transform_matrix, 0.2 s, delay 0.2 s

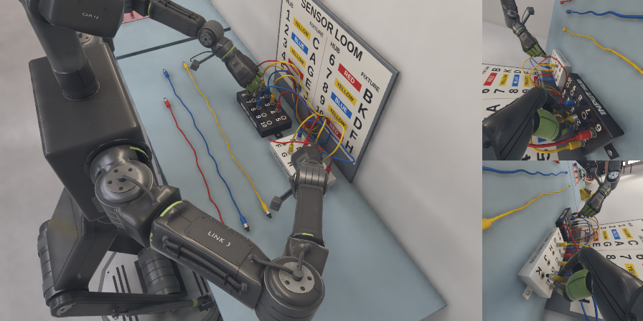R 502 -167 85, 60 3 -80, 1 100 4, 2, tips 19 35 124, 16 60 125, 7 44 65, -10 43 57, -21 41 52. L 501 199 89, 59 1 -81, -1 100 1, 0, tips 17 -35 124, 16 -56 125, 6 -44 65, -10 -42 58, -22 -41 52. Base. Camera 76 -614 896, 26 55 -79, 91 -42 0
right matrix: -0.801 0.009 0.599 0.502 0.033 0.999 0.028 -0.167 -0.598 0.042 -0.800 0.085; gripper: 0.002; thumb: 0.019 0.035 0.124; index: 0.016 0.060 0.125; middle: 0.007 0.044 0.065; ring: -0.010 0.043 0.057; little: -0.021 0.041 0.052
left matrix: -0.811 -0.008 0.586 0.501 -0.003 1.000 0.010 0.199 -0.586 0.007 -0.811 0.089; gripper: 0.000; thumb: 0.017 -0.035 0.124; index: 0.016 -0.056 0.125; middle: 0.006 -0.044 0.065; ring: -0.010 -0.042 0.058; little: -0.022 -0.041 0.052
base: 0.000 0.000 0.000

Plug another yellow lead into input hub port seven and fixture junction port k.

right matrix: -0.799 0.002 0.602 0.499 -0.023 0.999 -0.034 -0.167 -0.601 -0.041 -0.798 0.080; gripper: 0.000; thumb: 0.019 0.040 0.123; index: 0.016 0.054 0.123
left matrix: -0.808 0.001 0.589 0.496 0.034 0.998 0.046 0.197 -0.588 0.057 -0.807 0.084; thumb: 0.017 -0.041 0.123; index: 0.017 -0.050 0.123; little: -0.021 -0.041 0.052
